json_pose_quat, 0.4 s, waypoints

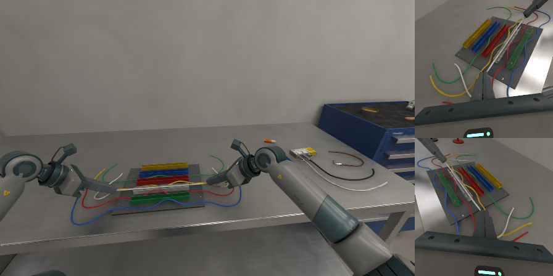R 594 348 884, -1 76 -65, 100 1 0, 0. L 362 617 883, 67 -11 -73, -17 -99 0, 0. Camera 130 55 1336, 75 50 -44, 56 -83 0
{"right": {"position": [0.594, 0.348, 0.884], "rotation": [0.299, -0.638, -0.646, -0.293], "gripper": 0.000}, "left": {"position": [0.362, 0.617, 0.883], "rotation": [0.031, 0.927, -0.077, 0.366], "gripper": 0.000}}

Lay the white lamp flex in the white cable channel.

{"right": {"position": [0.593, 0.348, 0.870], "rotation": [0.296, -0.639, -0.647, -0.293], "gripper": 0.014}, "left": {"position": [0.362, 0.616, 0.870], "rotation": [0.030, 0.927, -0.075, 0.365], "gripper": 0.014}}
